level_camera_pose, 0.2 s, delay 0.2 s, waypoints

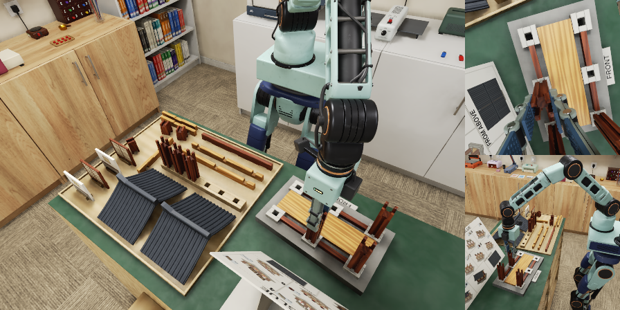R 158 565 337, 0 100 1, 66 0 75, 25. Base. Camera 691, -4 72 69, 100 6 0
R540641334500600501566500575025 B500500500

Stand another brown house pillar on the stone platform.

R540641334500600501566500575041 B499500500
